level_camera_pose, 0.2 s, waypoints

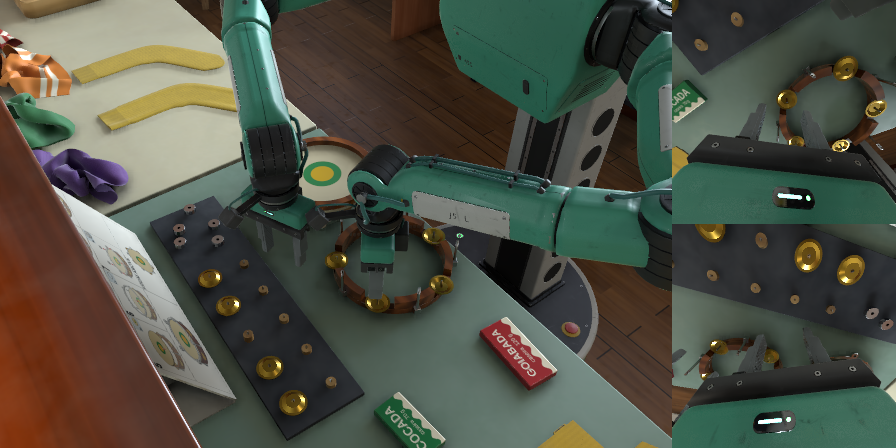R -97 782 722, 1 100 0, -85 1 52, 55. L 52 784 666, 0 100 1, 6 -1 100, 52. Base. Camera 877, -1 71 71, 100 1 0
R476696431501600500415501552055 L513696416500600501506499600052 B500500500

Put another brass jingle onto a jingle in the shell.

R467697426501600499423501564055 L504696403500600500485500599052
